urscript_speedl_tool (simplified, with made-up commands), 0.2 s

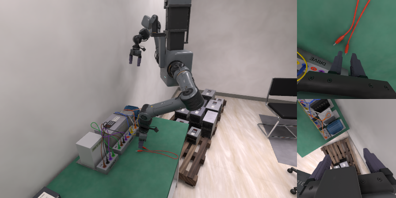R -135 334 1399, -16 98 -8, -74 -7 67, 94. L -73 754 810, -21 98 0, 2 0 -100, 25. Base. Camera 817, -1 45 90, 100 2 0

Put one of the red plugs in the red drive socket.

right: speedl(in_tool([0.000, 0.000, 0.000, 0.00, 0.00, 0.00]), a=5)
right: rq_move(0)
left: speedl(in_tool([0.023, 0.001, 0.100, 0.00, 0.00, 0.00]), a=5)
left: rq_move(186)
set_base([0.000, 0.000, 0.00])
